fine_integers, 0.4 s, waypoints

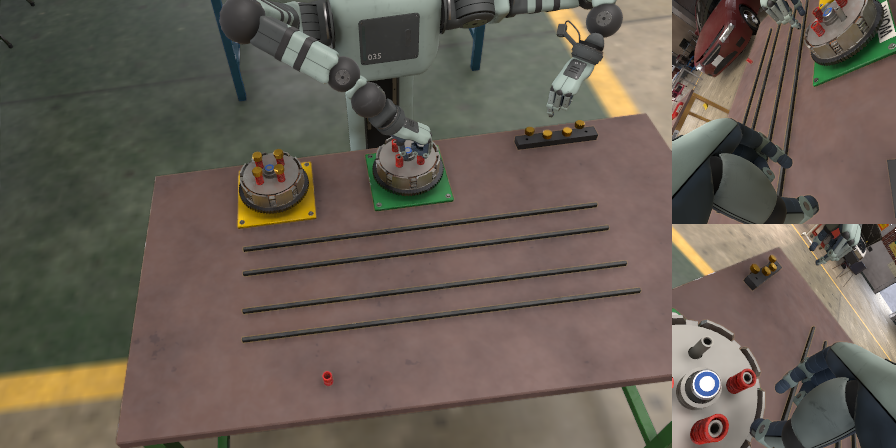R 415 14 129, 0 1 -100, 10 99 1, 18, tips 13 18 104, 12 61 105, 6 37 62, -9 34 55. L 355 350 160, 0 0 -100, -66 75 0, 20, tips 13 -17 105, 13 -62 105, 5 -36 62, -8 -34 55. Base. Camera 1333 -176 1052, -63 -1 -78, 10 99 -9
41518,1414,12932,1642,31358,180,1842,1270,1779,10447,1238,6087,10546,563,3675,6191,-856,3402,5548,35512,34987,15959,11151,-29312,51,1959,1268,-1689,10459,1261,-6188,10508,513,-3628,6222,-827,-3399,5547,0,0,0

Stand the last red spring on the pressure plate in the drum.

52809,-8242,12967,8209,30366,51,1833,1254,1792,10446,1239,6138,10550,561,3683,6210,-856,3417,5538,35588,34917,15956,11150,-29311,22,1962,1280,-1674,10460,1254,-6172,10506,477,-3626,6156,-829,-3396,5479,1,2,1
